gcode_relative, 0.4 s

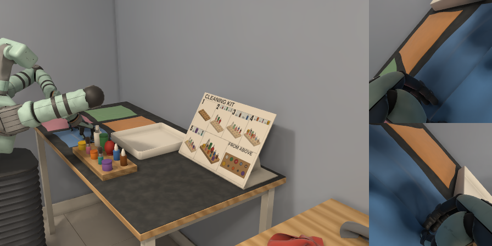R 464 -71 810, 0 0 -100, 100 -5 0, 3, tips 14 36 99, 18 47 101, 3 57 102. L 473 127 812, 0 0 -100, -100 5 0, 31, tips 13 -16 104, 17 -53 104, 3 -66 104. Base. Camera -101 -1718 1461, 54 78 -32, 82 -57 0

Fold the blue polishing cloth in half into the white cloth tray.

T1 G91 G1 X0.0 Y0.2 Z-1.8 A0.0 B0.0 C0.0 S0.0
T1 M100 (thumb) 0.5 4.7 -1.4
T1 M100 (index) -0.3 -6.3 -1.6
T1 M100 (middle) 0.4 -6.1 0.0
T2 G91 G1 X-0.3 Y0.2 Z0.2 A0.0 B0.0 C0.0 S0.0
T2 M100 (thumb) 1.5 -15.0 -6.4
T2 M100 (index) -1.0 12.9 -4.2
T2 M100 (middle) 0.0 11.2 -1.8
